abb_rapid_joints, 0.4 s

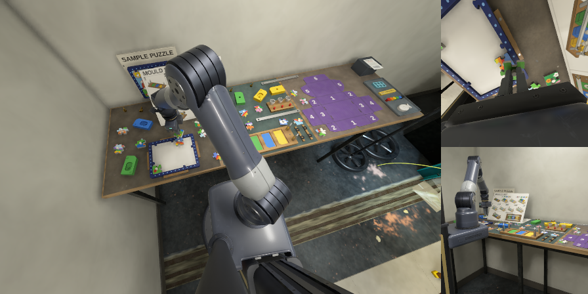R joints -36 50 77 -1 53 -47, 487 302 85, 0 -1 -100, 99 -10 0, 10. Torso joints 524. Base. Camera 25 145 732, 46 -7 -89, -15 -99 0
MoveAbsJ [-36.3,49.8,76.5,-1.2,53.3,-47.0], vmax, fine, tool0;
g_MoveTo 10.5;
Set_torso [523.6];
Set_base [0.0,0.0,0.0];

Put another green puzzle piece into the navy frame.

MoveAbsJ [-45.9,46.0,84.9,-0.8,48.8,-5.8], vmax, fine, tool0;
g_MoveTo 6.5;
